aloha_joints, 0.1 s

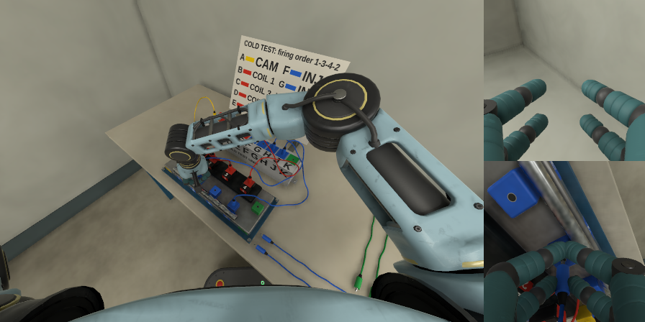R joints 104 -12 -115 78 97 -61 -20, 436 144 918, 21 8 -97, -34 94 1, 0, tips 19 -4 129, 19 5 130, -19 10 130, -19 -13 131. L joints 20 55 20 115 1 -2 86, 498 410 1451, 65 -14 75, 61 -49 -62, 30, tips 19 23 131, 19 -24 131, -19 -24 131, -19 23 131. Torso joints 706. Base. Head -2 52. Camera 129 0 1399, 61 -2 -79, -4 -100 0
[0.348, 0.959, 0.353, 2.011, 0.013, -0.040, 1.499, 0.27, 0.019, 0.023, 0.131, 0.019, -0.024, 0.131, -0.019, -0.024, 0.131, -0.019, 0.023, 0.131, 1.809, -0.209, -2.002, 1.370, 1.691, -1.066, -0.356, 0.00, 0.019, -0.004, 0.129, 0.019, 0.005, 0.130, -0.019, 0.010, 0.130, -0.019, -0.013, 0.131, 0.706, 0.000, 0.000, 0.000, -0.036, 0.909]

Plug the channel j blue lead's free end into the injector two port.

[0.348, 0.959, 0.352, 2.011, 0.013, -0.040, 1.499, 0.27, 0.019, 0.023, 0.131, 0.019, -0.024, 0.131, -0.019, -0.023, 0.131, -0.019, 0.023, 0.131, 1.800, -0.212, -2.009, 1.367, 1.682, -1.058, -0.352, 0.00, 0.019, 0.020, 0.112, 0.019, -0.031, 0.099, -0.019, -0.029, 0.100, -0.019, 0.027, 0.101, 0.706, 0.000, 0.000, 0.000, -0.034, 0.909]
